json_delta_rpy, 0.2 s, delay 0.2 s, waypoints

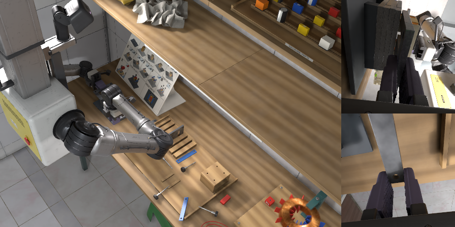R 343 19 95, 0 0 -100, -6 -100 0, 18. L 445 259 68, -5 -100 -4, 0 -4 100, 8. Base. Camera -344 -1048 1544, 47 47 -74, 73 -68 3

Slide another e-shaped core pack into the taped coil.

{"right": {"position": {"x": 11.0, "y": 85.9, "z": 19.1}, "rotation": {"roll": 0.0, "pitch": -0.2, "yaw": 0.0}, "grip": 0.00}, "left": {"position": {"x": 0.3, "y": 0.6, "z": 0.7}, "rotation": {"roll": -0.3, "pitch": 0.0, "yaw": 0.0}, "grip": 0.00}, "base": {"forward": -0.6, "left": 0.0, "turn_left": 0.0}}
